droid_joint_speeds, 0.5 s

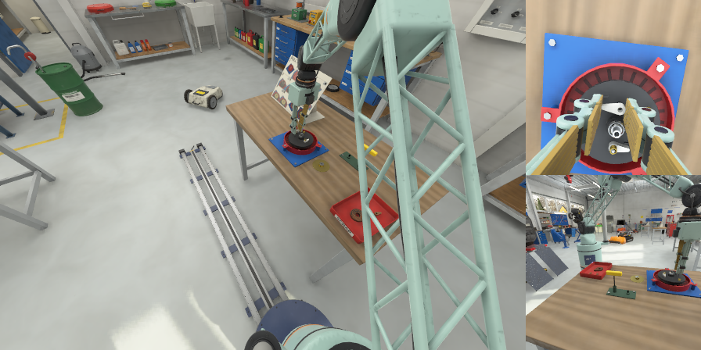R joints -34 53 71 0 57 151, 822 541 98, 0 -1 -100, 89 -45 0, 32. Torso joints 153. Base. Camera 43 252 696, 52 34 -78, 55 -83 0

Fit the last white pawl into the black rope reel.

[0.00, 0.03, 0.02, 0.00, -0.05, 0.00, 1.00, 0.000, 0.000, 0.000, 0.000]
